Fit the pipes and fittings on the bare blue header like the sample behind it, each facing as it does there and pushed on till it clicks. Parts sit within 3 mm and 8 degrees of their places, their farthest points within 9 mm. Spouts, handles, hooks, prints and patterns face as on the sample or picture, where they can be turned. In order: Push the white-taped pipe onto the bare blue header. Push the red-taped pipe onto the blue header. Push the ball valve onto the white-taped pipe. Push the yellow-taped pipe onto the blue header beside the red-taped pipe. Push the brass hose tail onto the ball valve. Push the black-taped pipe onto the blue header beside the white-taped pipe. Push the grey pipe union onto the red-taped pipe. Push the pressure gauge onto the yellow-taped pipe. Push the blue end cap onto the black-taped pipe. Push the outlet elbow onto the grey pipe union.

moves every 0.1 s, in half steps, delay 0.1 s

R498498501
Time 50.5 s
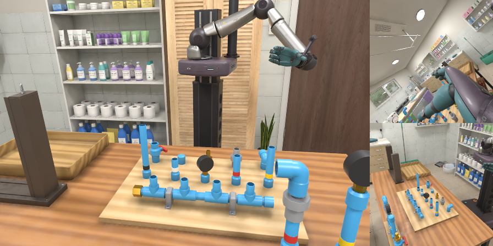C521 R603531515474495404408470526096t515488623i521606624m504606625r487607622l472604602e598485605

B504502500
B515508500
B530516501
B543522501
B550525501
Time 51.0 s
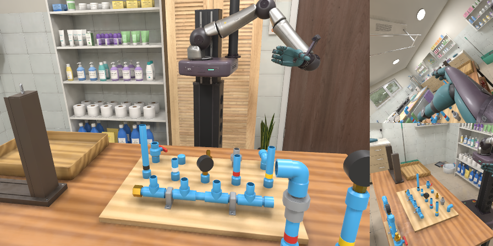C521 R605531504474495403408470526096t515488623i521606624m504606625r487607622l472604602e600485594

B550525501
B544523501
B533517501
B518510500
hold
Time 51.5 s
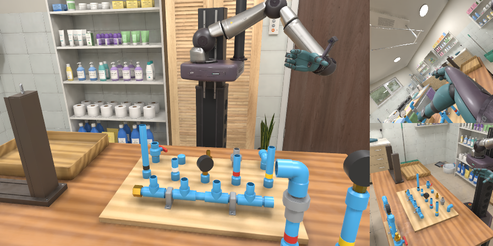C521 R607532480474496403408470526096t515488623i521606624m504606625r487607622l472604602e602485571

hold
hold
hold
hold
hold
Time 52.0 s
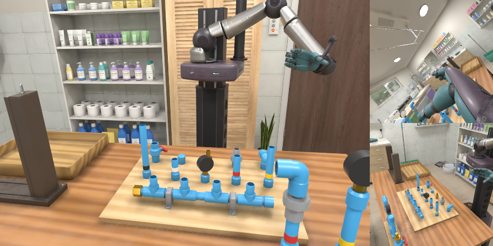C521 R607531482474495403408470526096t515488623i521606624m504606625r487607622l472604602e602485572

hold
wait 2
R497498500
R498494497498498501500
R496488491498496504500
R494480485495494506500
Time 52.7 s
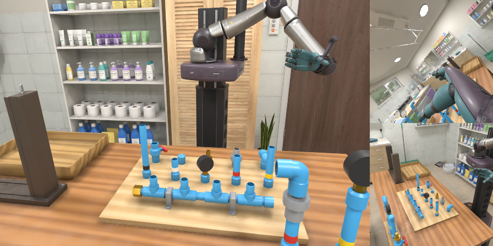C521 R607530481475495403408469525096t515488623i521606624m504606625r487607622l472604602e602485572

R492472479493492510500e495494486
R493466473491490511500e492492481
R492462469490488514500e489488478
R492458464489486515500e489488481
R492452461487484519500e488486479
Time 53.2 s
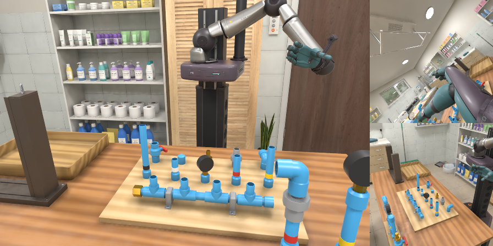C521 R607523475483487402410462520096t515488623i521606624m504606625r487607622l472604602e600482569

R493448459486482522500e486484478
R494446457489478525500e483480476
R496446456488476528500e480478475
R497446455489474530500e479478474
R501448457489472533500e477478472
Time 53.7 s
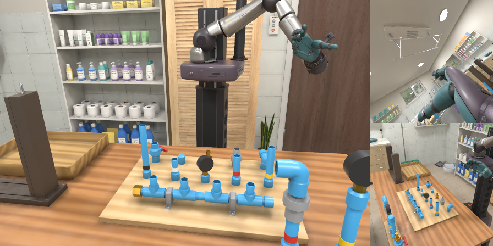C521 R607512465503477403416447510096t515488623i521606624m504606625r487607622l472604602e596478564

R503454459491470536500e475476471
R504460460492468537500e472474471
R503468463496466540500e469472470
R504478468499464540500e465470468
R502492472504462539500e462470468
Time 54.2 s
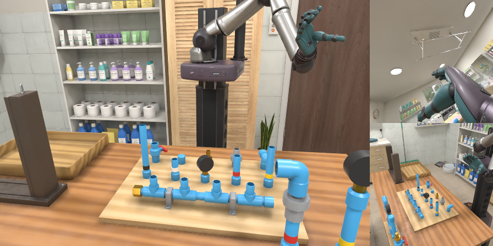C521 R609504457532478408433426495096t515488623i521606624m504606625r487607622l472604602e590471558

R500506476508460539500e460470467
R496522481515460538500e455470468
R488538487520458538500e452470468
R480552492526458536500e448470466
R472564495532458534500e447472464
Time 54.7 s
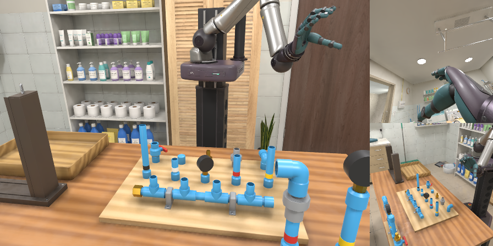C521 R609510453561500421461413470096t515488623i521606624m504606625r487607622l472604602e580465551

R464574498536460533500e443472462
R454578498537464535500e438474461
R444580498537468538500e433476457
R434574493531472539500e428478458
R425570488526476543500e423480457
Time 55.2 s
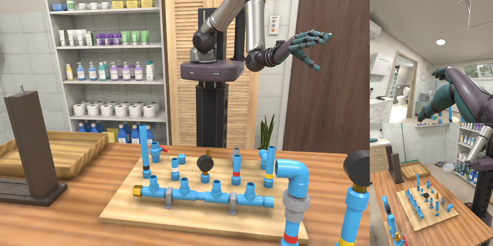C521 R602526452574533441491418443096t515488623i521606624m504606625r487607622l472604602e570460544

R413564481519480548500e418484458
R399558476514482551500e415484460
R387552475508482553500e414486466
R375548476505484555500e412488470
R363548480504486556500e414490476
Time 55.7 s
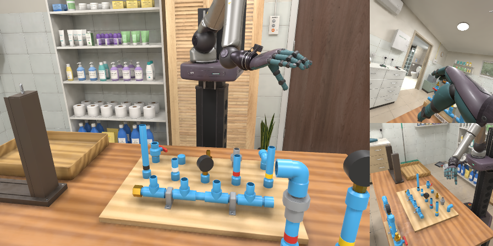C521 R578542447562567458531430435096t515488623i521606624m504606625r487607622l472604602e549456533

R354546484502488558500e416490482
R347544492502488558500e417492488
R341540498502490555500e421492493
R339536505502490555500e424492498
R338534510503492552500e428492500
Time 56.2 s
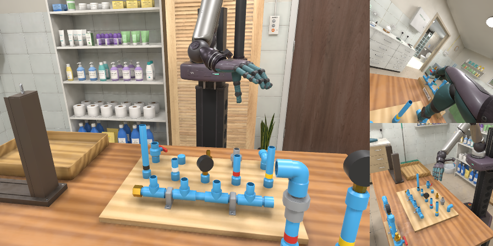C521 R545553445533587463561451438096t515488623i521606624m504606625r487607622l472604602e531454531

R341528515503492549500e434492503
R346524519504494546500e439494507
R353518522504494544500e445494510
R361516523505496541500e451494511
R371512523504496539500e455496510
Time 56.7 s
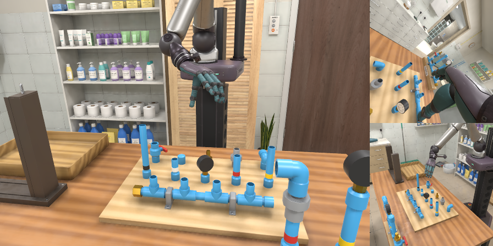C521 R511559448503594466577476441096t515488623i521606624m504606625r487607622l472604602e518453532

R383508525504496534500e461496511
R397506524504496529500e468496510
R411502524503498525500e473496510
R429502521502498520500e479498508
R446500517502500516500e485498506
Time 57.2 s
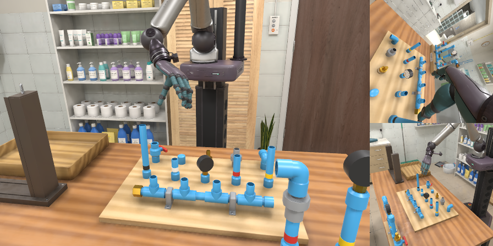C521 R489560453483593468582495442096t515488623i521606624m504606625r487607622l472604602e511452534

R462500512503500510500e490500503
R479498508502500506500e494500502
R489498505
hold
hold
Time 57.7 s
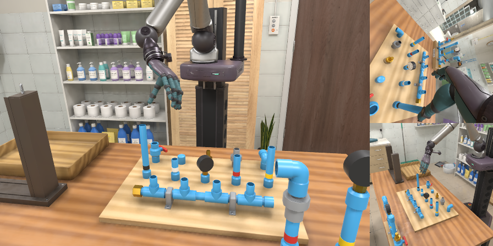C521 R484560455479593470582500443096t515488623i521606624m504606625r487607622l472604602e509452535

hold
hold
hold
R501498504
hold
hold
R500498503
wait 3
Ri501500500r500495501
Rm501500500r500472499l501485506
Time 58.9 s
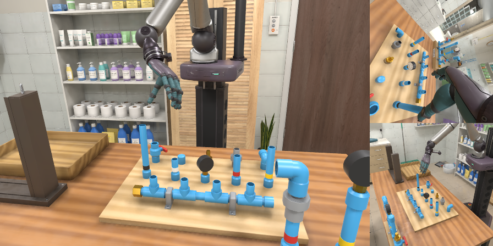C521 R484560455479593470582500442096t515488623i521606624m504606625r487606622l472604602e510452535

Ri502500500m502500500r501440477l505454502
Rr502442452l507437477
Rr505467448l506454454
Rr502492472l504482458
hold
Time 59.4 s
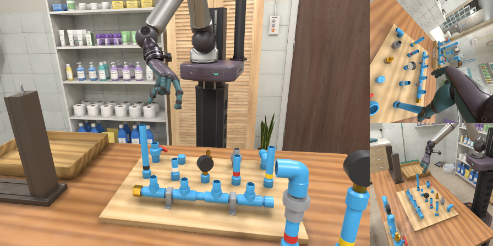C521 R484560455479593470582500442096t515488623i523606624m506606625r490540570l478538566e510452535

Rr500500498l501500496
R500504500498502501500t500509501i500488501m500491500r500501496l501501498
R505518494498508501500t500512501i500485501m500488500
R511540485500516500500t500513501i501487500m500488500l500501498
R521570470500528500500t500512500i501489500m500488500
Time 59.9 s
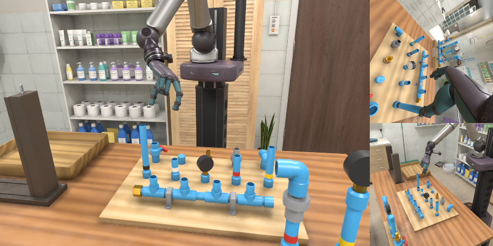C521 R484563453477593470579500439078t515499624i523591625m506595625r490540567l479539560e510453534

R526596461500538500500t500513500i500488500m500488500
R532612455500542500500t500512500i500488500m500488500
R530618456501544502500t500511500i500495500m500488500
R528620460501540502500t500504500i500496500m500495500
R524610468500534503500t500503500m501496500
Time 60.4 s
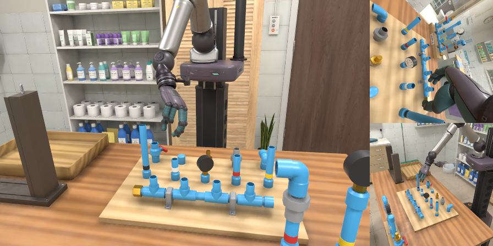C521 R490586444470593479559500419047t515516624i524578625m506578625r490540567l479539560e511465522

R516588481498524501500
R509560489t501516498i499492499m500491498r500500498l500500498
R503530498t500504500i500498500m500498500r500500499l500499500
Rt500498500i500501500m500501500
Rr500500501l500500501
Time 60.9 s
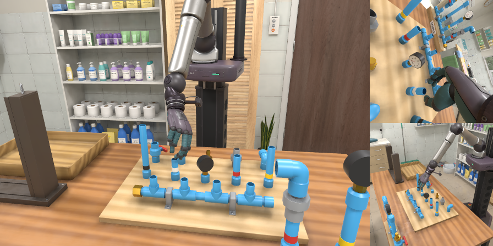C521 R492598441467593482550500413036t515522624i523573625m506574625r490540565l479539559e515474514

hold
hold
R497512500t500506500i500495500m500495500
R494524499t500506500
R496534501i500495500m500495500
R497534502t500504500i500495500m500495500
